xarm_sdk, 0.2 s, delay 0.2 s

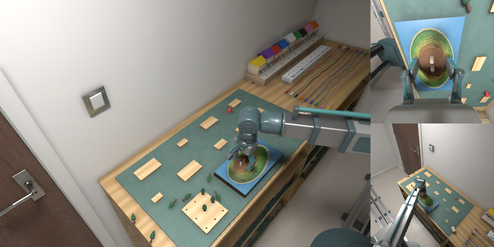R 561 301 920, 2 -1 -100, 100 -2 2, 62. Base. Camera 247 843 1696, 56 -47 -68, -69 -72 -7
arm.set_servo_cartesian([561.0, 300.6, 919.5, 178.9, 0.7, 88.6])
arm.set_gripper_position(549)
base.move(0.0, 0.0, 0.0)

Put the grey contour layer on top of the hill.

arm.set_servo_cartesian([561.2, 299.7, 933.5, 178.9, 0.8, 88.5])
arm.set_gripper_position(621)
